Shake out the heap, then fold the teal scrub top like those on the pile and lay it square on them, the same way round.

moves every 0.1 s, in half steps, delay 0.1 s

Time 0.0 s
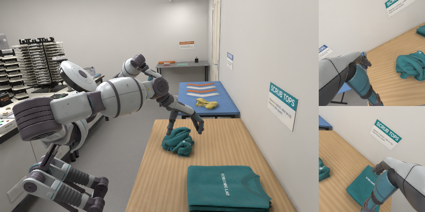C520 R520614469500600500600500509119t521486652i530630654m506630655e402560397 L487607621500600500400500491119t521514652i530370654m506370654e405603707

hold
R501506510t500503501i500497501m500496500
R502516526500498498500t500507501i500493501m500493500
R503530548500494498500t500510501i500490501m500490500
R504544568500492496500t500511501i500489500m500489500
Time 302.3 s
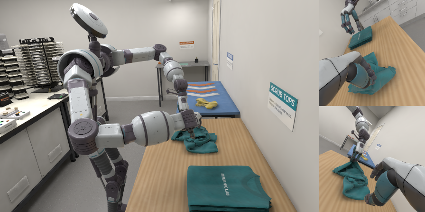C520 R540638514517591538537458583060t521518653i530598655m506599654e418598437 L532657598498599510477489597000t520446653i531438654m503439655e494548713

L495486552492470497500e452500563
L495486552490470495500e448504563
L495488552490470495500
L493492542494474498500
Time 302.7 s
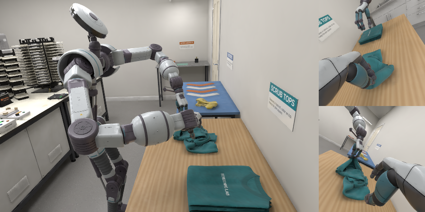C520 R540638514517591538537458583060t521518653i530598655m506599654e418598437 L531654608498600504457496590000t520446653i531438654m503439655e484549725

L496494532496482498500
L499496516498490498500
hold
hold
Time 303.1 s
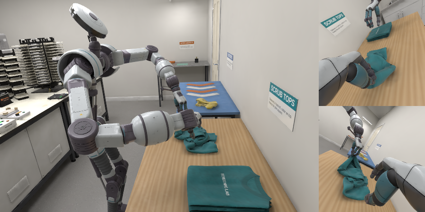C520 R540638514517591538537458583060t521518653i530598655m506599654e418598437 L530653615500600500445500583000t520446653i531438654m503439655e476552733

hold
hold
hold
hold
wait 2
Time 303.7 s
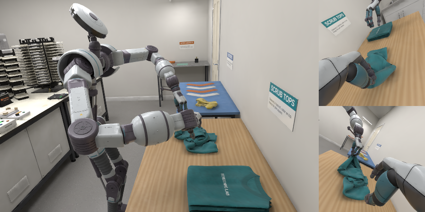C520 R540638514517591538537458583060t521518653i530598655m506599654e418598437 L530653615500600500444500583000t520446653i531438654m503439655e476552733

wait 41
R505502518498498502500t500503500i500498500m500499500 L500498502
R511504541494498502500t500507500i500495500m500495500 L500498504500498500500
R520506569488496503500i500494500m500492500 L502496506
R524508588484494505500t500505500i500494500m500495500 L503496508500496500500
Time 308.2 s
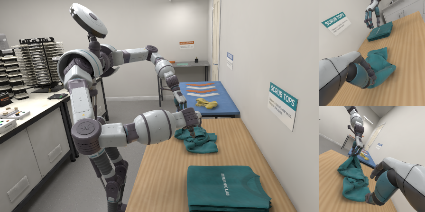C520 R541638519516592536537460584053t521522653i530595655m506596654e420598438 L530652615500600500444500583000t520446653i531438654m503439655e476552734

R526508598484494507500t500504500i500495500m500495500e576500533 L503494508500496500500
R526508598484494507500m500499500 L503496508500494500500
R526508596484494507500t501513498i500491498m500495499 L504496506
R526508596484494507500t500501500i500499500m500498500 L502494506500496500500
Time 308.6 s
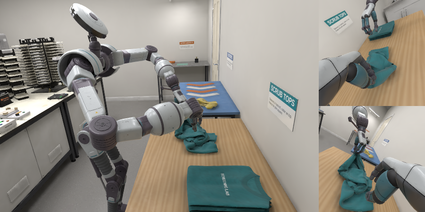C520 R546641538510596526535472590043t521527653i530589655m506591654e434599445 L531651617500600500441500581000t520446653i531438654m503439655e475552735

R526508596484494505500t500507499i500495499m500497500 L503494508500496500500
R524510596482494505500t499495501i500504501m500500501e580496557 L503494510500496500500
R522520590480494507500e580492559 L503496508500494500500
R521530584478496507500e576492563 L502496506500494500500
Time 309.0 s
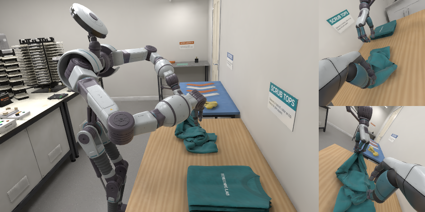C520 R551643556505599514532485594036t521531653i530586654m506588655e451600456 L531650618500600500439500579000t520446653i531438654m503439655e474552736

R519540577475496508500t500498500 L502498506500494500500
R519540577476498506500 L502494506
R517542577476498506500 L502494506500496500500
R515544575474498506500 L501496508500494500500
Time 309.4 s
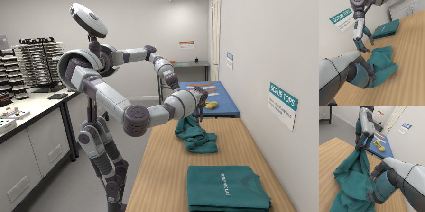C520 R555651571499600497530503595040t521528653i530588655m506588655e466599470 L531650620500600500437500577000t520446653i531438654m503439655e472552737

R515544571476496506500 L502498506500494500500
R516542563478498507500 L502498506500496500500
R509546541e531502554 L502500504500498500500
R505546518 L502498504
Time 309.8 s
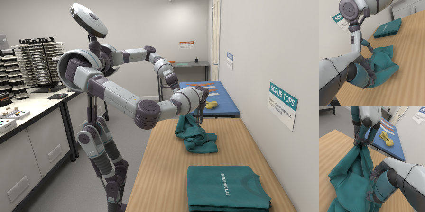C520 R557660584494598481528520594040t521528653i530588655m506588655e478599487 L532649621500600500434500575000t520446653i531438654m503439655e471552738

R502548502
R498548502
R500536502
R500528502 L500500502
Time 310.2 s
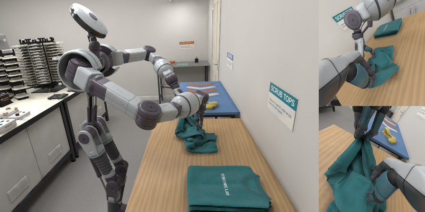C520 R558669586494598480528521594040t521528653i530588655m506588655e478602491 L532649621500600500434500575000t520446653i531438654m503439655e471552738

R502516502
hold
hold
L500500500
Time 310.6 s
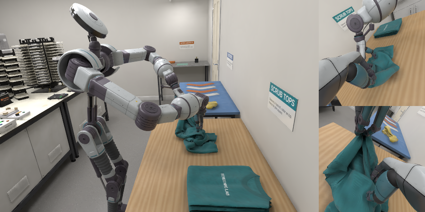C520 R558672586494598480528520594040t521528653i530588655m506588655e478603492 L532649621500600500434500575000t520446653i531438654m503439655e471552738

hold
hold
R500500500
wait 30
Rt500503500i500497500m500497500
Rt500505500i500494500m500494500
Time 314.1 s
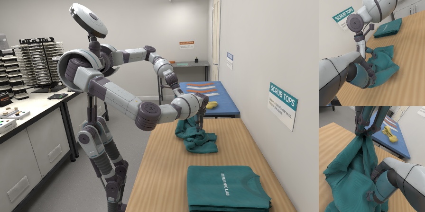C520 R558672586494598480528520594040t521528653i530588655m506588655e478603492 L532649621500600500434500575000t520446653i531438654m503439655e471552738

Rt500505500
Rt500505500i500494500m500494500
Rt500504500i500494500m500494500
Rt500504500i500494500m500494500
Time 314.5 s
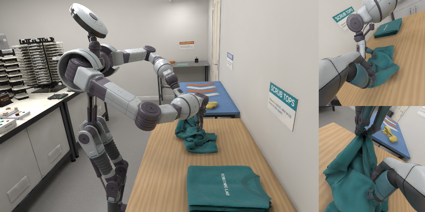C520 R558672586494598480528520594028t521533653i530582655m506581655e478603492 L532649621500600500434500575000t520446653i531438654m503439655e471552738

Rt500504500i500494500m500494500
Rt500505500i500493500m500494500
Rt500505500i500493500m500494500
R500500498t500505500i500493500m500494500
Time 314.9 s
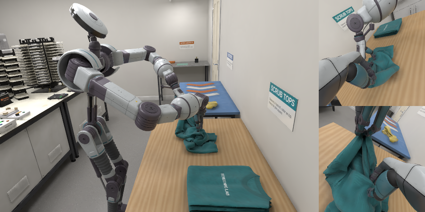C520 R558672586494598480528520594015t521538653i530574655m506574655e478603492 L532649621500600500434500575000t520446653i531438654m503439655e471552738

Rt500505500i500493499m500494499
Rt500505500i500493499m500494499
Rt500505500i500493500m500494500
Rt500506500i500494500m500495500
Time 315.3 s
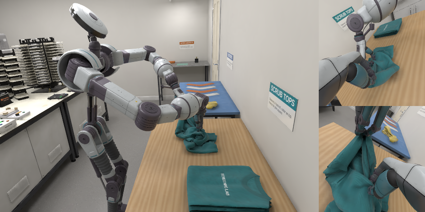C520 R558672586494598480528520594003t521543654i530567655m506567654e478603492 L532649621500600500434500575000t520446653i531438654m503439655e471552738

Rt500507500i500494499m500495500
Rt500508499m500496499
Rt501513496i499490497m500496498
Rt503527490i499482493m500491495
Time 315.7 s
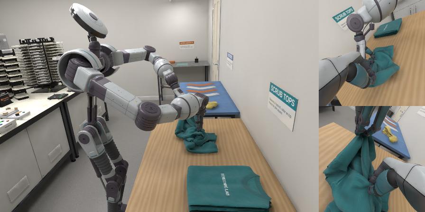C520 R558672586494598480528520594000t521544655i530564655m506563655e478603492 L532649621500600500434500575000t520446653i531438654m503439655e471552738

Rt505539483i498474488m501487493
Rt505541481i497473487m501487493
Rt505540482
hold
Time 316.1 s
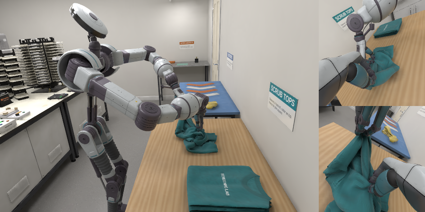C520 R558672586494598480528520594000t521547654i531563655m504560653e478603492 L532649621500600500434500575000t520446653i531438654m503439655e471552738

hold
hold
hold
R500500498
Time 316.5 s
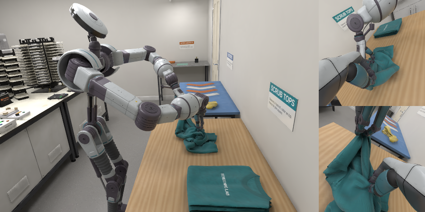C520 R558672586494598480528520594000t521547654i531563655m504559653e478603492 L532649621500600500434500575000t520446653i531438654m503439655e471552738

hold
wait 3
R500500498
hold
hold
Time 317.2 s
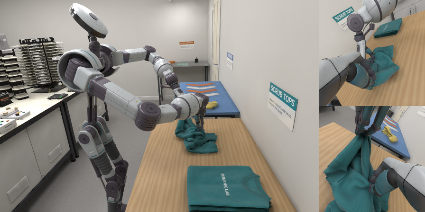C520 R558672585494598480528520594000t521547654i531563655m504559653e478603492 L532649621500600500434500575000t520446653i531438654m503439655e471552738

hold
hold
R500500498
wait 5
R498492498 L502494500500498500500
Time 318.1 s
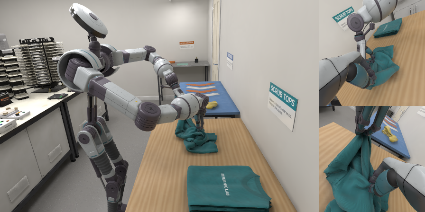C520 R558672585494598481528520594000t521547654i531563655m504559653e477603492 L532649621500600500434500575000t520446653i531438654m503439655e471552738

R498480494502502498500 L504488500498498498500
R497466490506506498500 L506480500498496498500
R495458486508508499500 L508474499496496498500e496488504
R493454484508510497500 L510470499496496498500
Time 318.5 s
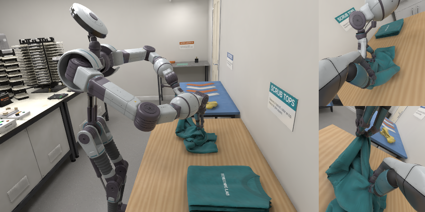C520 R558667584494598483530518594000t521547654i531563655m504559653e477603489 L533646621501600499432501574000t520446653i531438654m503439655e470552739

R494450476508514497500 L512470499496496496500
R490448465510518497500e472484444 L510470499498496498500
R485446453510520495500e464482434 L510468499498496498500
R483444447510522493500 L512464499498496498500
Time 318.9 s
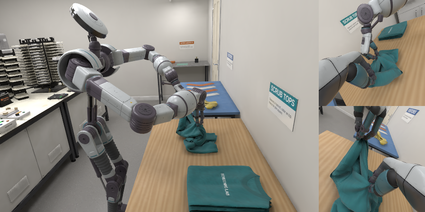C520 R556657579496599490540511591000t521547654i531563655m504559653e473601480 L535640621503600497430504572000t520446653i531438654m503439655e469550740

R482446445510524495500 L512466499498496496500
R483446447510524495500 L512466501498496496500
R483444447510522495500 L512468501498496498500
R481446447510522495500 L512468501496496498500
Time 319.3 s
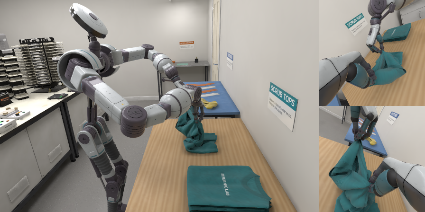C520 R553646568500600497555502583000t521547654i531564655m504559653e463598466 L538633621505600495429507570000t520446653i531437654m503439655e468548740

R483444447508522495500 L512466501496496498500
R483444447508522495500 L510464501498496496500
R483440449508522495500 L512460499498494496500e496482504
R485438449508522493500 L514454499496494496500
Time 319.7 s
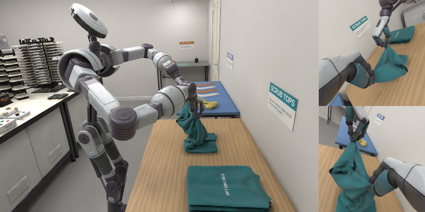C520 R549634558504600504567494574000t521547654i531564655m504559653e454595455 L540626620508599493427510568000t521446653i531437654m503438655e467546741

R487432451507520492500 L518444501496494496500
R487428451505518492500e463466458 L518440503496494494500
R487426451505518492500e465462460 L518440503496494494500
R487426451505518492500 L520440505496494494500
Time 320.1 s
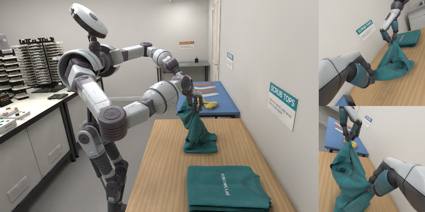C520 R547620549511599508577487563000t521548654i531564655m504559653e445590447 L544615620511599490425515564000t521445652i531436655m503438656e466543742

R487426451505518492500 L520438503496494494500
R489428451505520492500 L520440505496494494500e492480503
R489428449504520494500 L522440505496494494500e492480503
R487426447504518494500m503490495 L522440507496494494500e492482503
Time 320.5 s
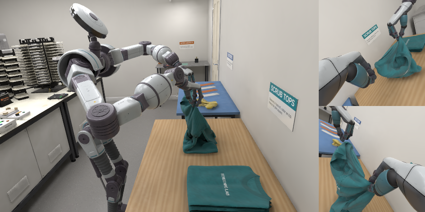C520 R544606540517598510584480551000t521549654i531565656m504559653e438583440 L548603620516598487423520561000t519443652i531436655m504442654e464540743

R487424455505518492500 L518438499494494494500e496484502
R490424463505516490500 L516436501494494494500e494486504
R496418472505512490500 L516426501495496492500t502505502i499500500m502494501e490484507
R501410482505508488500 L512414503493496490500e486482507
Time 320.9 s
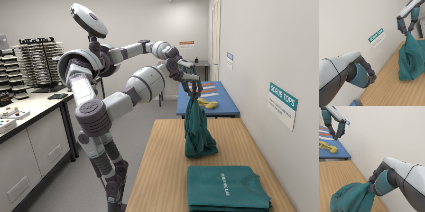C520 R543590531524596511588473540000t521549654i531565656m504559653e431577434 L551590620521597484422526557000t519443652i531436655m504442654e463537744

R505410488505506488500 L510412505493496488500t502505501e483482509
R508406495505504488500 L510406507491496487500e484482507
R508404495505504486500 L510406507493496488500t502497499i499504499m500501499
R508406495505504486500 L510408507493496490500t503492497i499506497m500503498
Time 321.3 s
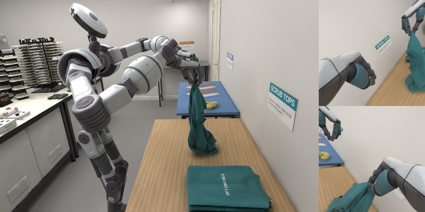C520 R544571529532594513587465536000t521549654i531565656m504559653e430572433 L554571621529594480423535553000t519448653i530435655m506436655e460533745

R508406493505504486500 L510406505493498488500t503492498i499505498m500502499
R508404493505502486500 L510406505491498487500t502497499i500502499m500501500e488480503
R507406492505502486500 L508406505491496487500t502499500i500501500m501500500
R507404492505504486500 L508404507491496487500t502500500i501501500
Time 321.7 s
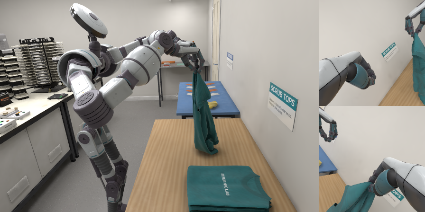C520 R546552528541590516584456532000t521549654i531565656m504559653e433568433 L556552622537590475425544550000t519448653i530435655m506436654e457530746

R507406492505504486500e516472503 L510406507493496488500
R508404493505504486500e516472503 L512408507493496490500t501500499
R508408493505504486500e518474505 L510410505493496490500t501499499m499500500
R506424494505504488500 L506424502493498490500t501498499m499501500
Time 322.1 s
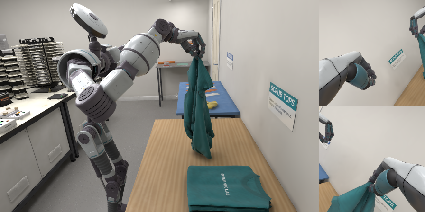C520 R548533526550585517580447529000t521549654i531565656m504559653e436562434 L558533623545585472428553545000t520449653i531435655m506436654e456526746

R504446496503502492500 L506446502495498492500t501497499i499502499
R502470498 L504472500
L502488500
hold
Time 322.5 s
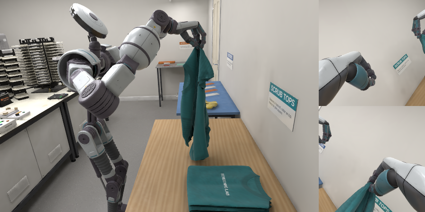C520 R549523525554582518578443527000t521549654i531565656m504559653e439559435 L559523623549582470430557542000t520449652i530435655m505436654e456524746

R500500500
hold
L498500500
hold
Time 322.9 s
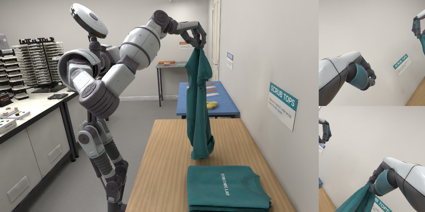C520 R549523525554582518578443527000t521549654i531565656m504559653e439559435 L560523623549582470430557542000t520449652i530435655m505436654e456524746

Li500501499
hold
Lt501498499
hold
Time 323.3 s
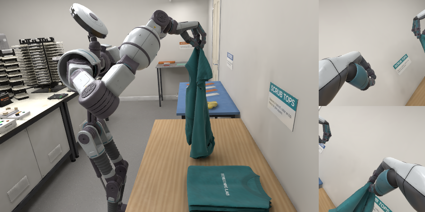C520 R549523526554582518578443527000t521549654i531565656m504559653e439559435 L559523623549582470430557542000t520448652i530435654m505436654e456524746

hold
hold
Li500501500
hold
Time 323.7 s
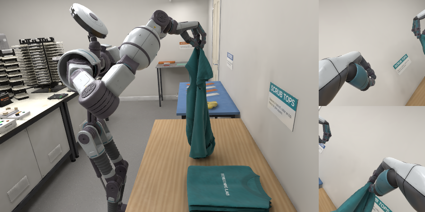C520 R549523526554582518578443527000t521549654i531565656m504559653e439559435 L559523623549582470430557542000t520449652i530435654m505437654e456524746

hold
hold
hold
hold
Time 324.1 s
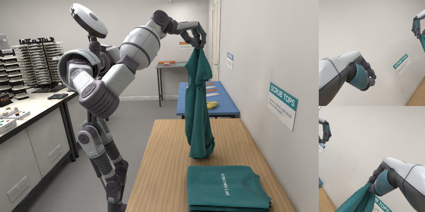C520 R549523525554582518578443527000t521549654i531565656m504559653e439559435 L559523623549582470430557542000t520449652i530435655m505437654e456524746

hold
hold
hold
hold
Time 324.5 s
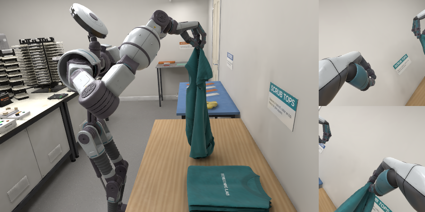C520 R549523525554582518578443527000t521549654i531565656m504559653e439559435 L559523623549582470430557542000t520449652i530435655m505437654e456524746

Li500502500
hold
hold
hold
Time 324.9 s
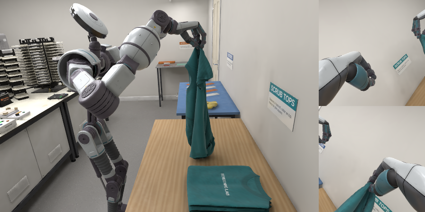C520 R549523525554582518578443527000t521549654i531565656m504559653e439559435 L559523623549582470430557542000t520449652i531435655m505437654e456524746

Li500501499
hold
Li500501499
hold
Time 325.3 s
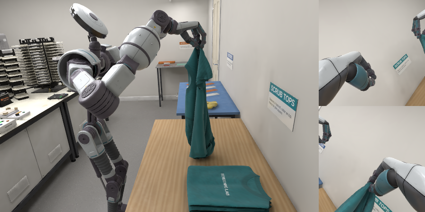C520 R549523525554582518578443527000t521549654i531565656m504559653e439559435 L559523623549582470430557542000t520449652i531435654m505437654e456524746

hold
L496516498496498504500t501499500i499500500m500499500e496500502
L492534495491496509500t501511502i501488502m500489501e496506504
L489558491485494517500t501530502i501476502m499474503e495516508
R500502500502500500500 L487576489480492523500t501536501i500466501m500463501e499528508
L485582489476492525500t500530499i499477499m501472499e498528506
